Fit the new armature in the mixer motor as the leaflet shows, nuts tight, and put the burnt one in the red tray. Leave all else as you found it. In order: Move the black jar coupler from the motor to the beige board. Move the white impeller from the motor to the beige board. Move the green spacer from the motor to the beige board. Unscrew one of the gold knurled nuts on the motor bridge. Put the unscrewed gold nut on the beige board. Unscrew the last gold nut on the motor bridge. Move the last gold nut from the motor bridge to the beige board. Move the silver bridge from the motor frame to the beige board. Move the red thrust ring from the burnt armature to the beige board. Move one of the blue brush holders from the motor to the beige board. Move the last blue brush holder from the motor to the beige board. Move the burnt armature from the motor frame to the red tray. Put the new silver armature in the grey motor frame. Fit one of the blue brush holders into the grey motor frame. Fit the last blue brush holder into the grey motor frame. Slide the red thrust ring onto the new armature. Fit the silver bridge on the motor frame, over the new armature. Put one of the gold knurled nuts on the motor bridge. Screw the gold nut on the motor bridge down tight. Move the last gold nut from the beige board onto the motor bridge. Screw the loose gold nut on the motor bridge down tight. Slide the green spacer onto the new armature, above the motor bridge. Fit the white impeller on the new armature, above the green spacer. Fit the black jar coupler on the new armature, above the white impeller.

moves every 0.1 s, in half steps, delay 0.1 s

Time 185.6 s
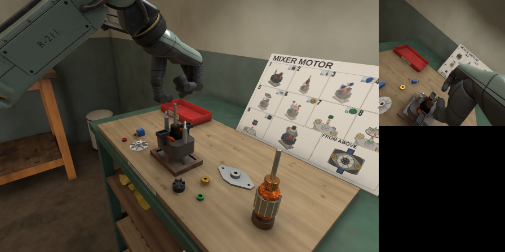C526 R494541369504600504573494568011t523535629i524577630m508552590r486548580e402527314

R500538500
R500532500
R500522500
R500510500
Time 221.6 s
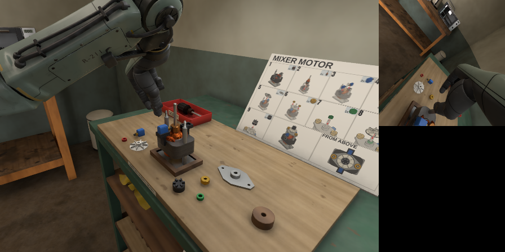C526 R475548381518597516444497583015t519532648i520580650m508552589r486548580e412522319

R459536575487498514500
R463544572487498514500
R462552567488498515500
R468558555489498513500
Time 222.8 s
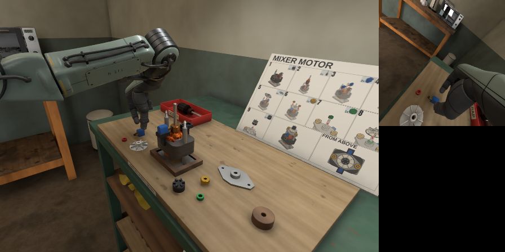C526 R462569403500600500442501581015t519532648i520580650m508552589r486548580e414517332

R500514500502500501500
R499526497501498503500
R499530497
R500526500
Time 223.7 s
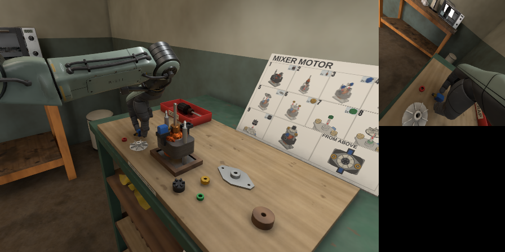C526 R462576403499600500441499581015t519532648i520580650m508552589r486548580e414517332

Rt500504500i500495500
Ri500495500
Rt500504500i500494500
Rt500503500i501494500
Rt500503500i501494500
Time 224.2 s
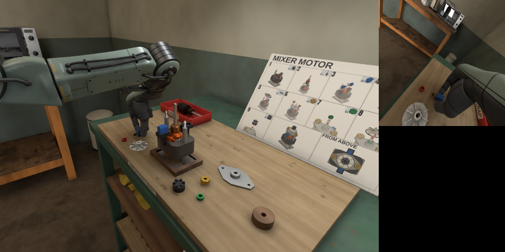C526 R462576403499600500441499581008t519536648i521574650m508552589r486548580e414517332

Rt500503500i501494500
Rt500504500i501494500
Rt500499500i500498499
Rt501507498i501493497m500500499r500500499
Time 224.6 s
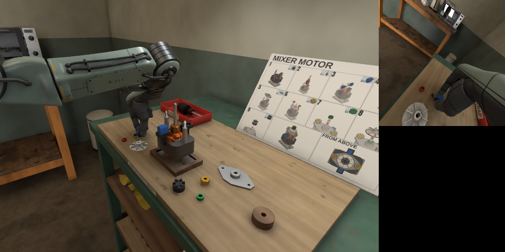C526 R462576403499600500441499581003t519538649i522568651m508552589r486548580e414517332

Rt501514495i502486494m500499496r500500496
Rt502520494i503482493
R500498500t502518494m500500496r500500496
R500484500m500500496r500500497
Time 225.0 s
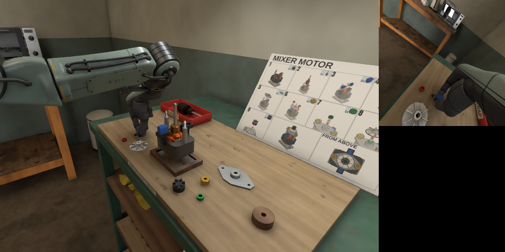C526 R462576403499600500441499581000t519540648i522567650m508551586r487548576e414517332

R504468499m500500496r500500497
R521450501m500500496r500501497
R540438499m500500496r500501497
R561436496500502500500
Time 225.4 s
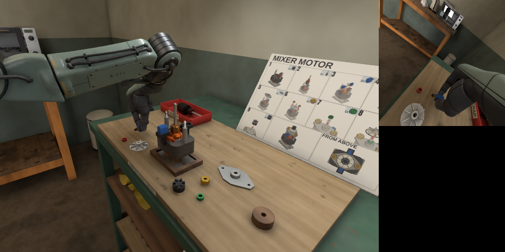C526 R465567403500600500441499581000t519540648i522567650m508552581r486549572e418515334

R572442487m500500497r500501497
R576448475
R576454465m500501498r500501498
R573460453500502500500
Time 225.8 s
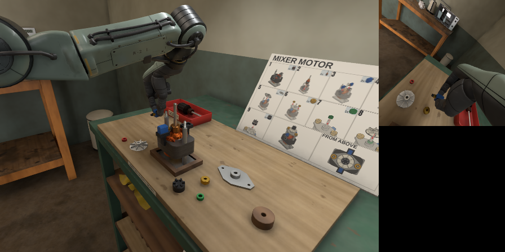C526 R481555399499600501442499581000t519540648i522567650m508552578r486550569e431505335

R569466441m500502498r500502499
R560476432
R551484427
R535496434498502499500
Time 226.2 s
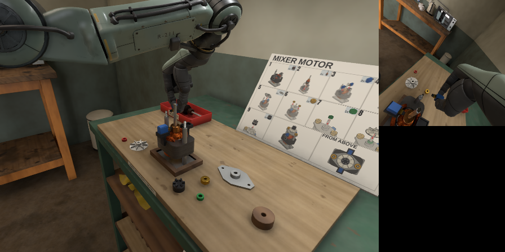C526 R496549385499600501443499582002t519540648i522567650m508554576r486552568e440499329

R523506446
R510514470
R501512490
R498508499
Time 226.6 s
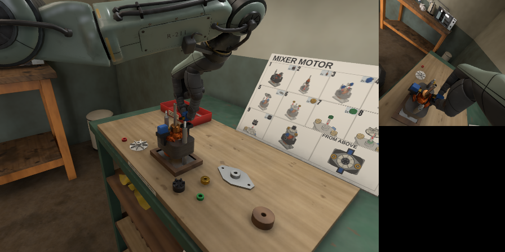C526 R500550375499600500443499582002t519540648i522567650m508554576r486552568e441499325

R500502500
hold
hold
R499502502500502500500
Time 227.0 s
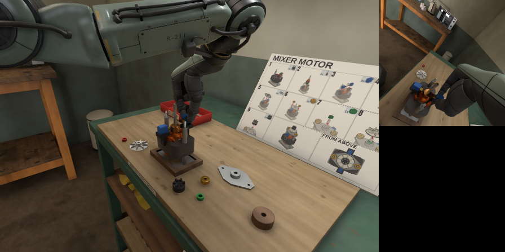C526 R500551375499600500443500582002t519540648i522567650m508554576r486552568e441500325

R499504504502504501500
R499504504502506501500
R501504503
R500502500500502500500
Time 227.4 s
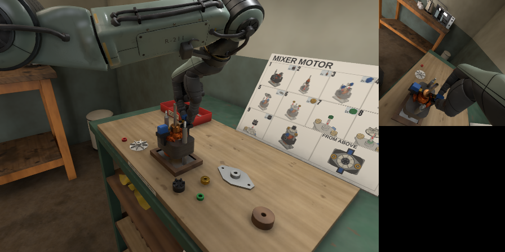C526 R500552376499600501446499584002t519540648i522567650m508554576r486552568e440500325

R500500500
hold
hold
R500502500502500501500
R497506501
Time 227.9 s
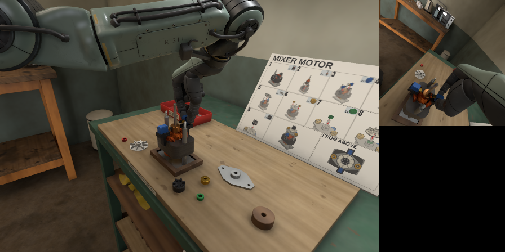C526 R500552376499600501447498585002t519540648i522567650m508554576r486552568e440500325

R498510499
R500512500500502500500
R500508500
hold
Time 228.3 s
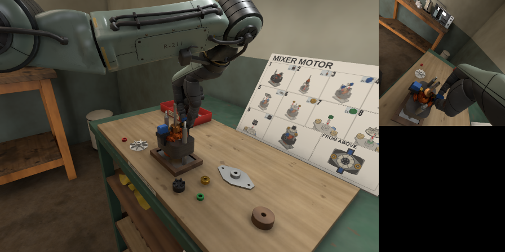C526 R500554376499600502447498585002t519540648i522567650m508554576r486552568e440501324

hold
Rt502509498i502491497
Rt501500500i500499500
Rt500499500i500501500
hold
Rt500499500i500501500
Ri500501500
Rt500495500i499505500m500500501r500500501
Rt500492500i498511499m500500502r500498505
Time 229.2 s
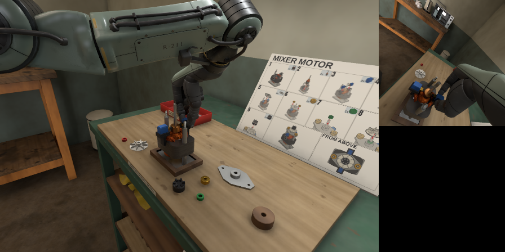C526 R500554376499600502447498585007t519537648i522570650m508554576r486552568e440501324

Ri499509500m500498508r500499506
Rt500497500m500496508r500499506
Rt501501500m499499508r500499506
Rm499501505r500498505
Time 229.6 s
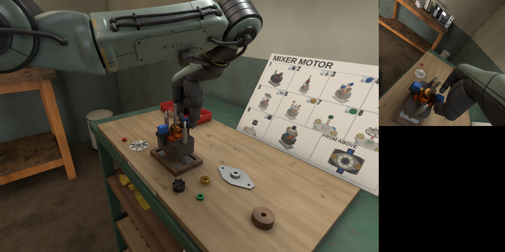C526 R500554376499600502447498585016t519531648i521580650m508551584r487550575e440501324

Rm500502504r500498504
Rm500500503
R500492500m500500502
R500480500r500500501
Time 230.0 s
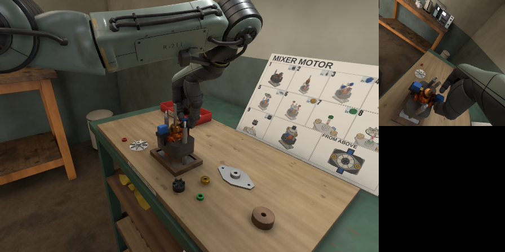C526 R500553376499600502447498585015t520532648i521580650m508552589r487548579e440501324

R500472500m500500501
R500472500
R500478500
hold
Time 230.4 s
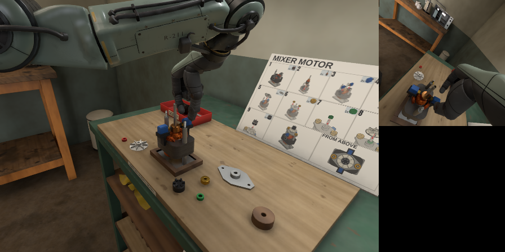C526 R500548376499600502447498585015t520532648i521580650m508552589r487548580e440501325

hold
hold
Rt500499501i499502501
Rt499490502i498513502
Rt499474503i498528502
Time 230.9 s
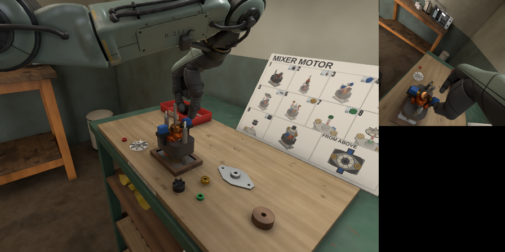C526 R500547376499600502447498585017t520531649i520581651m508552589r487548580e440501325

Rt500466500i499537498
Rt501466497i501531496
hold
hold
